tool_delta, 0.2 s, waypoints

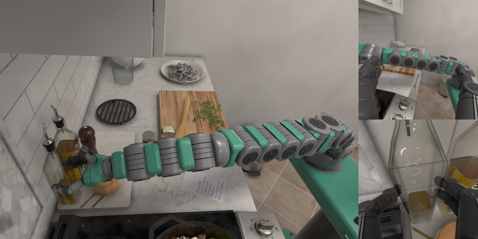R -278 577 403, -90 42 8, 8 0 100, 52, tips 0 -35 145, 12 34 146, -12 35 146. L 419 362 213, -27 7 96, 96 -1 27, 126, tips 0 75 145, 12 -74 147, -12 -74 147. Camera 707, 5 65 76, 100 -8 0

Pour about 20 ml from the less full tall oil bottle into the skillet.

R500500500500500500485t500530490i500476494m500476494 L500500500
